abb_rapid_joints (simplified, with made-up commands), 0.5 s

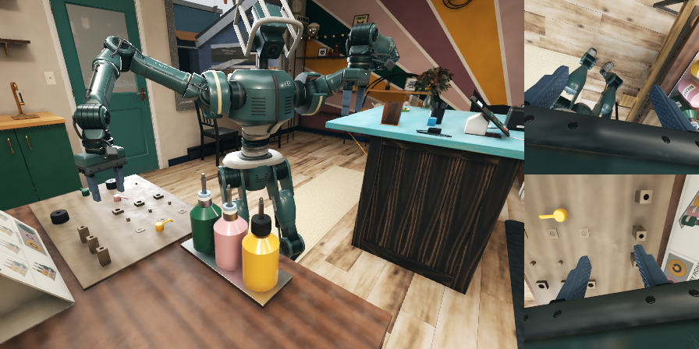R joints 19 119 -52 103 114 -56 131, 266 -584 980, 1 -1 -100, 61 -80 2, 59. L joints 128 38 -101 103 -59 95 -88, 401 142 1194, 0 0 -100, 47 -88 0, 110. Torso joints 435. Base. Camera 1031 -466 1307, -84 39 -38, 42 91 2
T_ROB_R: MoveAbsJ [18.7,119.1,-51.9,102.7,113.9,-56.4,130.7], v10, fine, tool0;
T_ROB_R: g_MoveTo 59.0;
T_ROB_L: MoveAbsJ [127.5,37.6,-101.2,103.5,-58.6,95.4,-87.7], v10, fine, tool0;
T_ROB_L: g_MoveTo 110.0;
Set_torso [435.4];
Set_base [0.0,0.0,0.0];

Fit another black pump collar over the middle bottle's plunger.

T_ROB_R: MoveAbsJ [25.8,117.7,-77.1,87.8,125.4,-47.3,123.2], v300, fine, tool0;
